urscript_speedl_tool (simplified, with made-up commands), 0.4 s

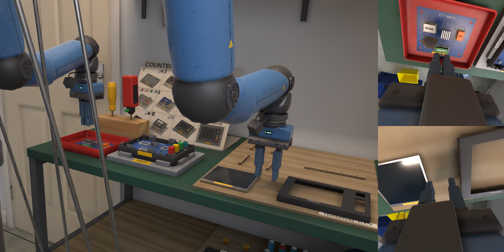R 204 308 775, 0 100 0, 89 0 -46, 30. L -307 263 1034, 0 100 1, 90 1 -45, 8. Base. Camera 357, 1 25 97, 100 -4 0

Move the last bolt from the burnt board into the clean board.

right: speedl(in_tool([0.000, 0.000, 0.000, 0.00, 0.00, 0.00]), a=5)
right: rq_move(174)
left: speedl(in_tool([0.109, 0.217, -0.008, 0.00, 0.00, 0.00]), a=5)
left: rq_move(255)
set_base([0.000, 0.000, 0.000])
